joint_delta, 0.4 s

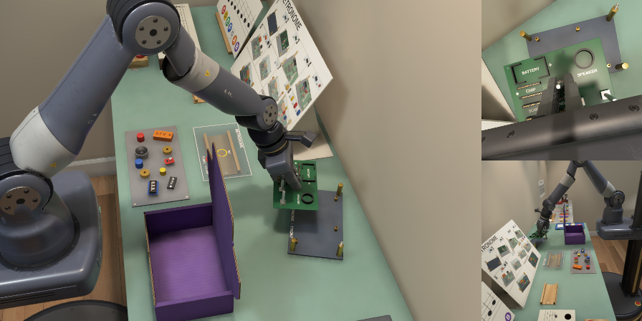R joints -13 50 87 -31 23 54, 611 79 112, 42 -11 -90, -25 -97 0, 11. Torso joints 566. Base. Camera 290 -728 1054, 16 68 -71, 98 -21 3

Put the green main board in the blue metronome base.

R564574417528498445489 B500500500
